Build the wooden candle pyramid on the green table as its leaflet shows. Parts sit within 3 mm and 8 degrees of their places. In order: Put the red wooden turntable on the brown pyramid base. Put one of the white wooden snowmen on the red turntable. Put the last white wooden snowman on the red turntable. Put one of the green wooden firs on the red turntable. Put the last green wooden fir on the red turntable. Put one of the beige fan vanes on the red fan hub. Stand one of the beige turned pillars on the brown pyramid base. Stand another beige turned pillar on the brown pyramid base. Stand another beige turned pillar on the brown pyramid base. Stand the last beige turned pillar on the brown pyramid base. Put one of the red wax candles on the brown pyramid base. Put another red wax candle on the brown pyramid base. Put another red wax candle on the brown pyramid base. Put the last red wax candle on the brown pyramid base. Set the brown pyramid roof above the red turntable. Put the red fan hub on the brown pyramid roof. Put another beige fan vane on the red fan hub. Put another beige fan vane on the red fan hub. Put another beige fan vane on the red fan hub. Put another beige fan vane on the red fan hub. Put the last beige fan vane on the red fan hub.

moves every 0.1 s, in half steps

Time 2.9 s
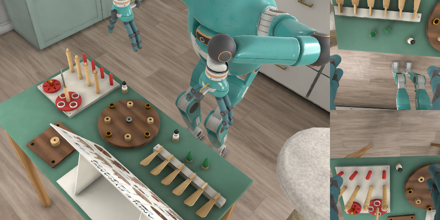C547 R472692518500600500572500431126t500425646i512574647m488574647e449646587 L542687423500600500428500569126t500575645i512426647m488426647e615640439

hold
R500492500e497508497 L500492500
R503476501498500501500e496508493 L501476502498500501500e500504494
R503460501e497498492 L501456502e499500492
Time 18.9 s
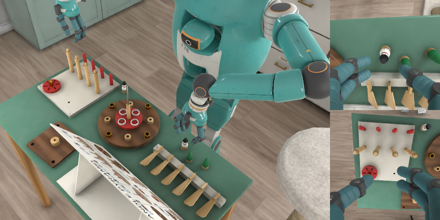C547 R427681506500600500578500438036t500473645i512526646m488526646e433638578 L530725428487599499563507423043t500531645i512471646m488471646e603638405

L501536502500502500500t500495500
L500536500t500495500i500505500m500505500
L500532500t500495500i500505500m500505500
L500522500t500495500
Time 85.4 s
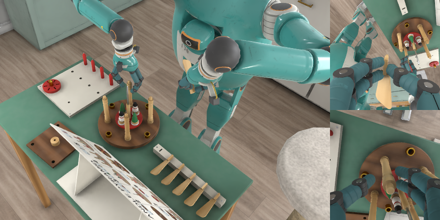C547 R477713474504600498590495456031t500476646i512524647m488524647e433657537 L528657420487586549403500475001t500510645i512492646m488492647e606627407

R500490500t500501500i500498500m500498500
R498474501
R498460501
R498454501
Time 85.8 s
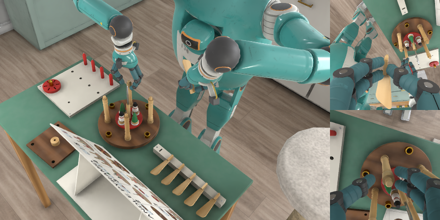C547 R477708474504600498590495456028t500477646i512522647m488522647e433655537 L528657420487586549403500475001t500510645i512492646m488492647e606627407

R494454506
R485454518500498500500
R473464539500494500500
R458484565500490500500
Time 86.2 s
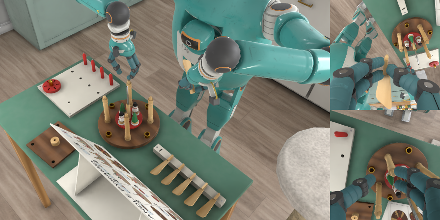C547 R474699479504600498591495458028t500477646i512522647m488522647e432650542 L528658419487586549403500475001t500510645i512492646m488492647e606627407

R450508578499486498500
R448530579499486498500
R451550574499488498500e502496599
R457562565500490500500
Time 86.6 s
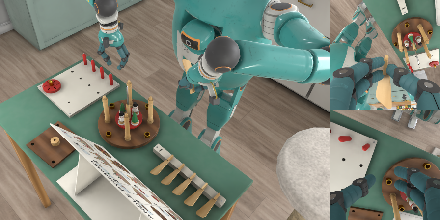C547 R463704495506600498594494467028t500477646i512522647m488522647e430649564 L528657420487586549403500475001t500510645i512492646m488492647e606627407

R464570556500492500500
R471582546502492499500
R480574528
R491558511500498500500
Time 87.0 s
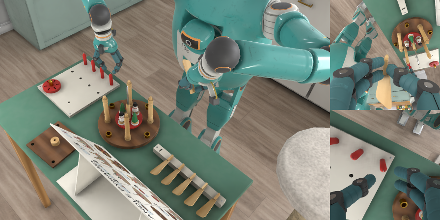C547 R457720505506600499596494472028t500477646i512522647m488522647e431652576 L528658420487586549403500475001t500510645i512492646m488492647e606627407

R499538503
R500516500
R500504500
hold
hold
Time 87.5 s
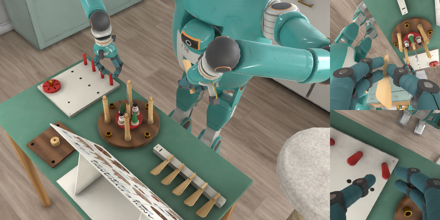C547 R457725506506600498596494473028t500477646i512522647m488522647e431654576 L528657420487586549403500475001t500510645i512492646m488492647e606626407

R500510500t500505500i500495500m500495500
R500520500
R501524502499500498500t500505500i500495500m500495500
R500522500t500505500i500495500m500495500
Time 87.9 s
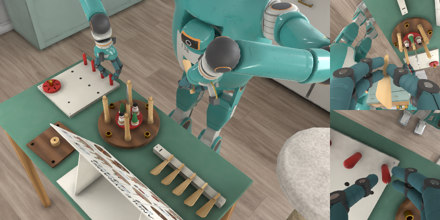C547 R457729506507600498596493473019t500481646i512518647m488518647e432656576 L528658420487586549403500475001t500510645i512492646m488492647e606627407

R500516500t500505500i500495500m500495500
R500508500t500505500i500495500m500495500
Rt500505500i500495500m500495500
R500502500t500505500i500495500m500495500
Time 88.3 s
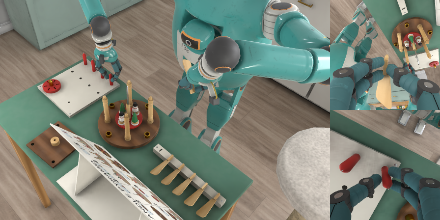C547 R457731506507600498596493473009t500487646i512512647m488513647e432657576 L528657420487586549403500475001t500510645i512492646m488492647e606627407

Rt500505500i500494500m500495500
Rt500500499i500499500m500498500
Rt500504498i500497498m500497498
Rt500508496i500494497m500495497
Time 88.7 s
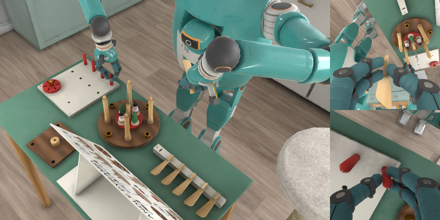C547 R457731506507600498596493473005t500488646i512510647m488510647e432657576 L528657420487586549403500475001t500510645i512492646m488492647e606627407

Rt500512495i500492496m500493497
hold
Ri500492497
R500496500m500493497
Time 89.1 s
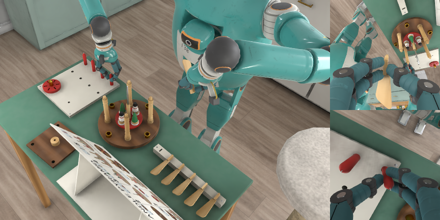C547 R457731506507600498596493473002t500491645i512509646m488510646e432657576 L528657420487586549403500475001t500510645i512492646m488492647e606627407

R500480500
R497462497
R487450485500502500500
R475446470500504500500
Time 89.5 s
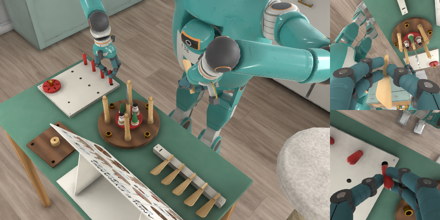C547 R456724504507600498596493472002t500491645i512509646m488510646e431654576 L528657420487586549403500475001t500510645i512492646m488492647e606626407

R461442452500508500500
R451444436500510500500
R449448424500510500500
R452452419500510500500e495494430
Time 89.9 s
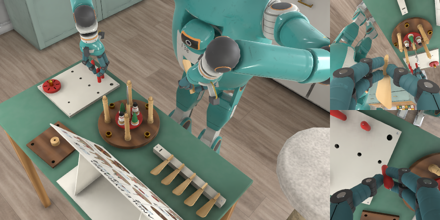C547 R447713494507600497594493467002t500491645i512509646m488510646e430652566 L528657420487586549403500475001t500510645i512492646m488492647e606627407

R459458415500512500500e499494422
R467462408501514502500e505496414
R486466403501514502500
R507472401498514501500
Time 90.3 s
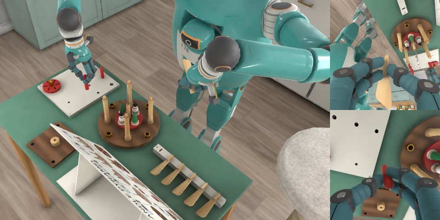C547 R439703472507600497590493457002t500491645i512509646m488510646e431651547 L528657420487586549403500475001t500510645i512492646m488492647e606626407

R526480403498516501500
R545484407499516503500
R559492413499514503500
R567502418500512500500
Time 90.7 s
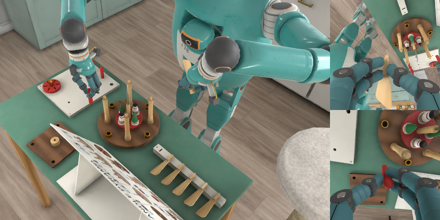C547 R447700451506600496585493447002t500491645i512509646m488510646e437651527 L528657420487586549403500475001t500510645i512492646m488492647e606626407

R570516426500512500500
R564534434498510501500
R542562461498506501500e522526465
R515586487e508538491
